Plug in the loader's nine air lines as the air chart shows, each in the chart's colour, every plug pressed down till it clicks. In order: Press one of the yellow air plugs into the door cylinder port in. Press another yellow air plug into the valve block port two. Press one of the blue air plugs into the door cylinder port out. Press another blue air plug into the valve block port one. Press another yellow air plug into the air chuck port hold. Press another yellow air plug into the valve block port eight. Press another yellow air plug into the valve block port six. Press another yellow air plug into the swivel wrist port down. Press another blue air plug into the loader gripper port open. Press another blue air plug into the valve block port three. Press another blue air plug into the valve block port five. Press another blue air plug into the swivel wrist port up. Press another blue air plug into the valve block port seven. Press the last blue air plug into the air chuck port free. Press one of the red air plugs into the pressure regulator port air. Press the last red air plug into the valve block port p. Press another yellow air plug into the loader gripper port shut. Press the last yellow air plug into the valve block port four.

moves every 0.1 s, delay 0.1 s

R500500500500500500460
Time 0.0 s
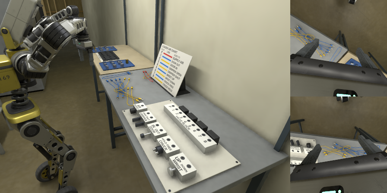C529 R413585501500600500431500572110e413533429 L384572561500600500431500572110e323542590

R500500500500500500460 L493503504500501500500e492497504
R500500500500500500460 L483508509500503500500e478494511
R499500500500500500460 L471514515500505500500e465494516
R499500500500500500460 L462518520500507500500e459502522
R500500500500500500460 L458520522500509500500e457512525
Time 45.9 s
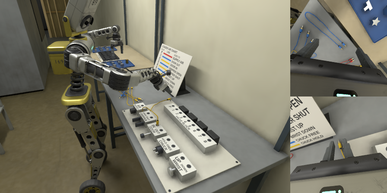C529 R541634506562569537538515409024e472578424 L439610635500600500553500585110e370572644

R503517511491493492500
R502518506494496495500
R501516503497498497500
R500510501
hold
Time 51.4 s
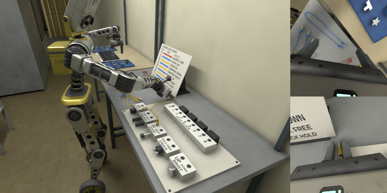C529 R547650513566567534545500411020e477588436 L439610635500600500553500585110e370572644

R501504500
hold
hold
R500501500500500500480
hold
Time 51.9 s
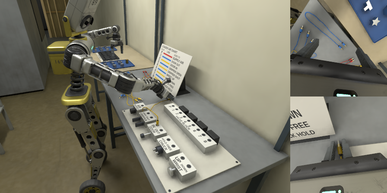C529 R547652513566567534545500411020e476589436 L439610635500600500553500585110e370572644

hold
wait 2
R498500503
R496499506
R496500508
R497500508500500500515
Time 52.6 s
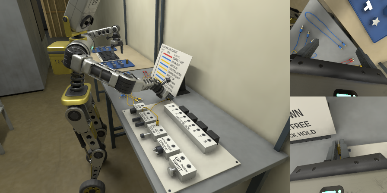C529 R546652514566567534545500411012e477589437 L439610635500600500553500585110e370572644

R498500505500500500506
R499500502
hold
hold
R497500498
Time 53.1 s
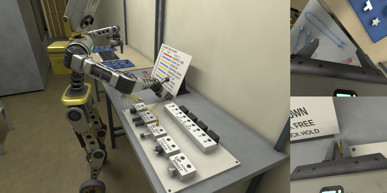C529 R545652516566567534545500411018e477590438 L439610635500600500553500585110e370572644

R493500497
R492500496
R493500496
R496500497
hold
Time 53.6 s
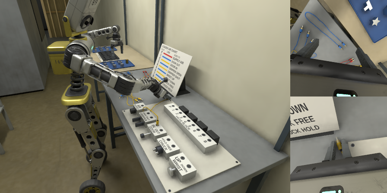C529 R542652514566567534545500411018e475590435 L439610635500600500553500585110e370572644

hold
R500500500
hold
R500501499
R500502499500500500482
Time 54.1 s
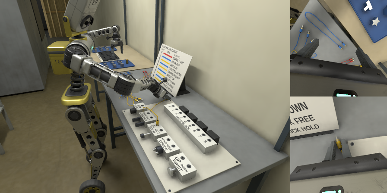C529 R542652514566567534545500411018e475590435 L439610635500600500553500585110e370572644

hold
hold
hold
R500501499
R500494499
R499484499
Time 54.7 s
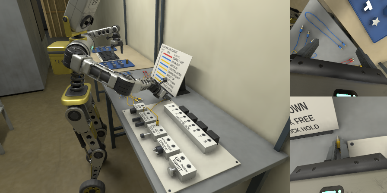C529 R542652514566567534545500411011e475590435 L439610635500600500553500585110e370572644

R497469499
R495463498
R496475498
R498492499
hold
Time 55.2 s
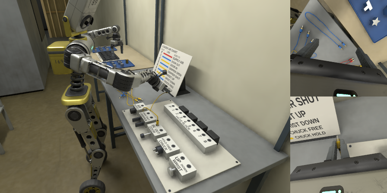C529 R540639513566567534545500411011e476583431 L439610635500600500553500585110e370572644

hold
R498493499503502502500
R496487497507505505500
R493484493510507507500
R490484491512509508500
R488485489512510508500
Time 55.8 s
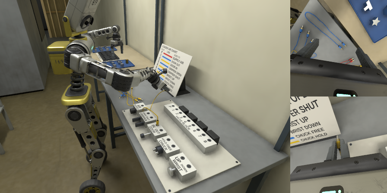C529 R538633511564568536537514408011e473581426 L439610635500600500553500585110e370572644

R487487489512510509500
R486489488512510509500e489494482
R485491487512510509500
R485491487512510509500
R485493487511510510500
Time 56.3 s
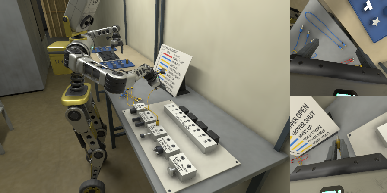C529 R531627505560569540517537409011e468579418 L439610635500600500553500585110e370572644

R484494487511509510500
R484494487511510510500
R484494486511510510500
R485494486511510510500
R486495485511510510500
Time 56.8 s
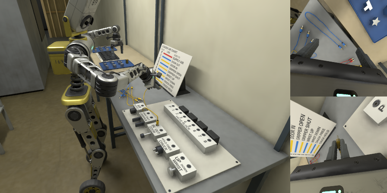C529 R522623498555571544492557418011e460578409 L439610635500600500553500585110e370572644

R487495484510510510500
R490495482510510511500
R494495480510510511500
R498496480510510511500
R503497480510511511500
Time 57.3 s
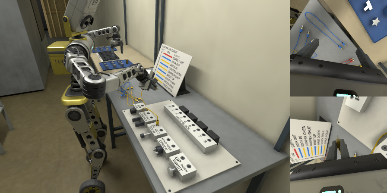C529 R516620488550572548464567435011e450575401 L439610635500600500553500585110e370572644

R509498481510511511500
R512498482509510511500
R514499483509510511500
R516499485509511511500
R517500486509511512500
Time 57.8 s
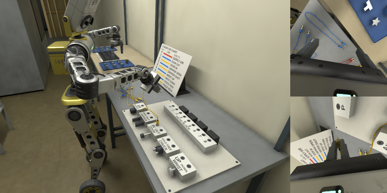C529 R521619478544573552439567458011e445574398 L439610635500600500553500585110e370572644

R517501486508510512500
R517501486508510511500
R517501486508511511500
R517501486508511512500
R516501486508511512500
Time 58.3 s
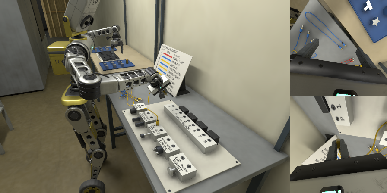C529 R530619470539573556419556483011e448575400 L439610635500600500553500585110e370572644

R516502487507511512500
R517502486507511512500
R517502486507511513500
R517503486507511513500e512500509
R517504487507511512500e514499510
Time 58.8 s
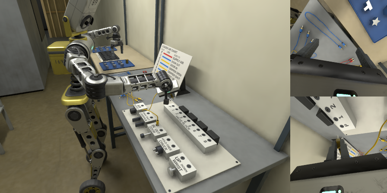C529 R539620462533574559407535508011e454576404 L439610635500600500553500585110e370572644

R517505487506511512500
R516506487506511513500
R515508487506510513500
R512512490505509511500
R508516494504508509500
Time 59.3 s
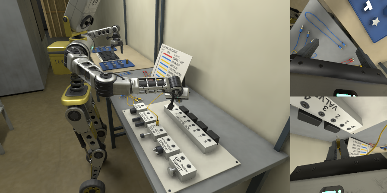C529 R548623455527574562405510530011e462577410 L439610635500600500553500585110e370572644

R504518497502505505500
R501517498
R500510499500500500500
R500503500
hold
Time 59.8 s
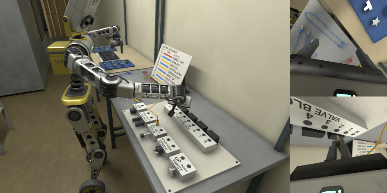C529 R550631453526573563407500538011e465581414 L439610635500600500553500585110e370572644

R500500500
hold
hold
hold
hold
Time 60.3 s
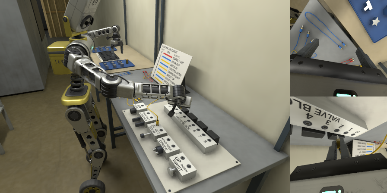C529 R550632453526573563407500538011e465581414 L439610635500600500553500585110e370572644

hold
R500508501
R500515501
R500516501
R500512500
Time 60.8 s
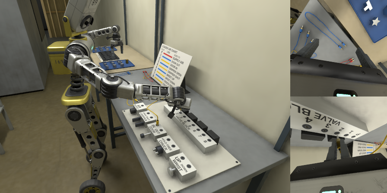C529 R550635453526573563407500538011e465582415 L439610635500600500553500585110e370572644

R500507500
hold
hold
hold
R500507500
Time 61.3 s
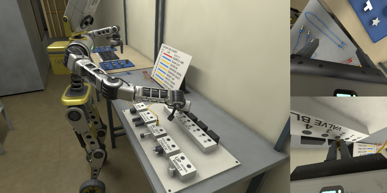C529 R550638453526573563407500538011e465584416 L439610635500600500553500585110e370572644

R500511500
R500513500
R500515500
hold
R500511500
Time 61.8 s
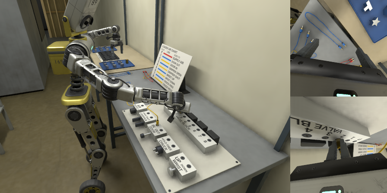C529 R550639453527572564407501538011e465585416 L439610635500600500553500585110e370572644

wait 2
R500506500
R500501500498500502515
R500500500
R501497501500500500500
hold
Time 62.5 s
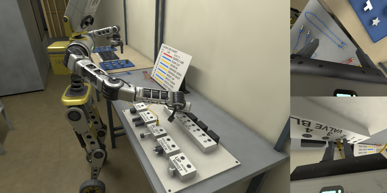C529 R550639453525573563407500538026e466585417 L439610635500600500553500585110e370572644

R500498499
R497490493
R493478487499500500500e491486486
R490465489496500502500e490477484
R487457495492500504500
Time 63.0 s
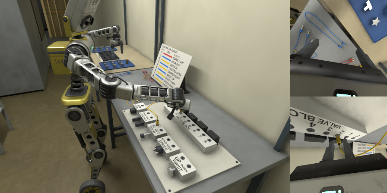C529 R548632450525574562407500538026e464582413 L439610635500600500553500585110e370572644

R485455503488500506500
R483458511487500507503
R476466519486500507500
R469476525486500507495
R464484529486500507500
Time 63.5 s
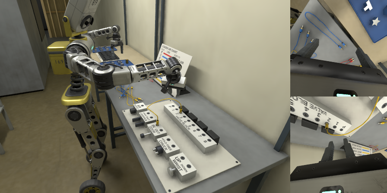C529 R538611455516589543408499538027e461569409 L439610635500600500553500585110e370572644

R462491531486500507500e504486504
R462496532486501507500
R461499533486501507500
R461502533486500507500
R461503532486500507500
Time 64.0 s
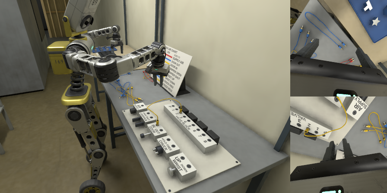C529 R515607475504599514408498540024e465561413 L439610635500600500553500585110e370572644

R461504531486500507500
R461505532486500507500e521491529
R462506532486501507500e522490535
R462507531486501507500e522493540
R461509531486500507500e521496544
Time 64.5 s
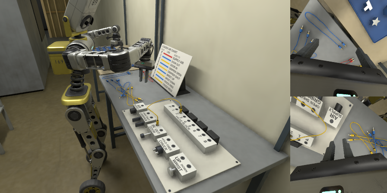C529 R496610490493599490409498542024e474557426 L439610635500600500553500585110e370572644

R462510531486500507500
R462512531486501507500e515494551
R463514531486501506500e511492555
R465517529486501506500e508502556
R466522528486500506500e504507557
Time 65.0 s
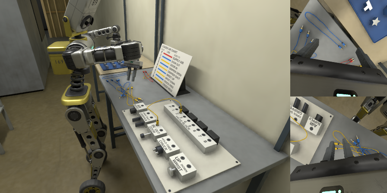C529 R475616507481591463410499543024e483555453 L439610635500600500553500585110e370572644

R469528525486500506500e499508557
R472531523487501506500
R478531518489501505500
R485529512491500504500
R493525506495500502500
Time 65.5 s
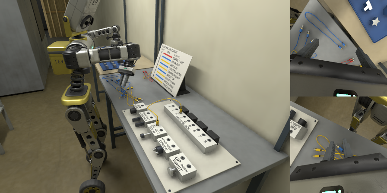C529 R460632519472577442410500544024e483563482 L439610635500600500553500585110e370572644

R497519502
R500510500500500500500
R500503500
hold
R500500500
R500502498500498500494
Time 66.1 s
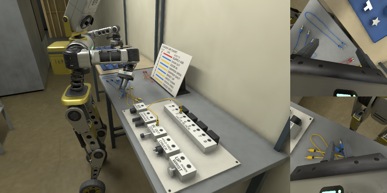C529 R459639520470574440410500544024e481570487 L439610635500600500553500585110e370572644

R495516488500493500500
R489529480500488500500e500510498
R491530485500491500500e499511500
R498524496
R502514506
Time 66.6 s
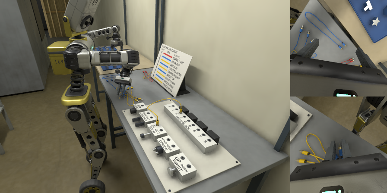C529 R456650514478574436405500532018e481575488 L439610635500600500553500585110e370573644

R504505512
R504501513
R503500511
R502500507
hold
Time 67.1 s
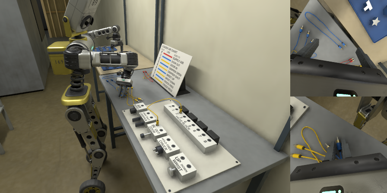C529 R457652519478574436405500532018e479577492 L439610635500600500553500585110e370572644

hold
hold
R501501500
R502502499500500500482
hold
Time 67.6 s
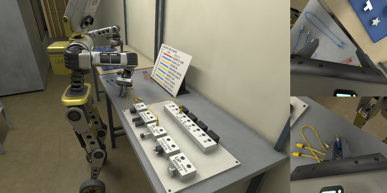C529 R457652520478574436405500532017e479577492 L439610635500600500553500585110e370572644

hold
hold
R501501499
R501494499
R501483500
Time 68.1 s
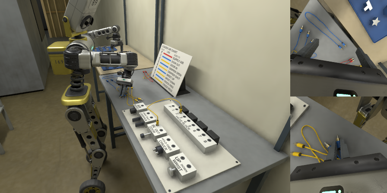C529 R458652520478574436405500532011e479577492 L439610635500600500553500585110e370573644

R501470503
R501463505e502477500
R501475504
hold
R500499500
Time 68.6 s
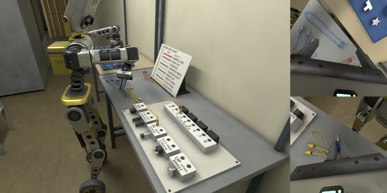C529 R458639521479574437405500532011e480569491 L439610635500600500553500585110e370572644

R500500500
R500498501501499500500
R501489505504499501500
R502477511508499502500
R502465516512498503500
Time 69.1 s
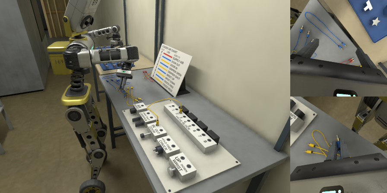C529 R459637522479576438405499532011e480568490 L439610635500600500553500585110e370572644

R503458519515497504500
R503454519516497504500e502474486
R502453518516497503500
R502452516517496503500
R502452515517496503500
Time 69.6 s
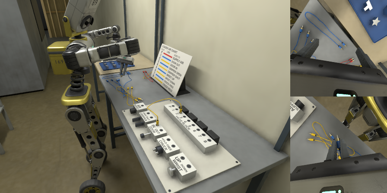C529 R460611533476590463404484523011e482553481 L439610635500600500553500585110e370572644

R502452513516496502500
R502451513516496501500e498480485
R502451513517496501500e497480486
R502451512517496500500e496482488
R502451511517495500500e496484489
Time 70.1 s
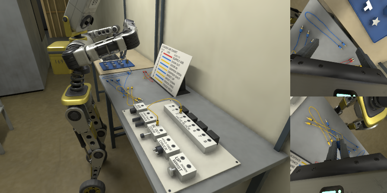C529 R461587540476596488403477510011e481544475 L439610635500600500553500585110e370572644

R501450512517495499500
R501450511517496499500
R501451510517496499500
R502451508517496498500
R502450508517496497500e493485493
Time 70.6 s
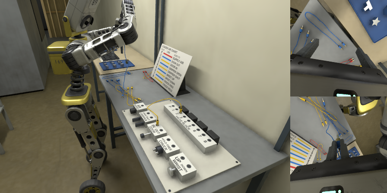C529 R462559546477596518403478494011e479536470 L439610635500600500553500585110e370572644

R501449507517496496500e492484493
R500449506517496496500e492485494
R501450505517496496500e493486495
R501451504517496496500e493487496
R500456503515497496500
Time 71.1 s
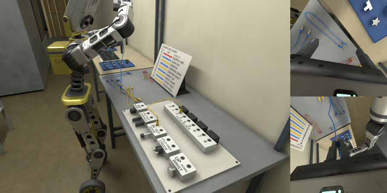C529 R463528549481585548403490480011e474527467 L439610635500600500553500585110e370572644

R500463503512498496500
R501472503508499497500
R500480502506499498500
R500489501
hold
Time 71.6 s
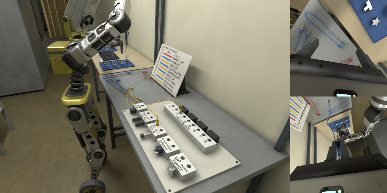C529 R463512550484577562403499476011e471523467 L439610635500600500553500585110e370572644

hold
hold
hold
hold
hold
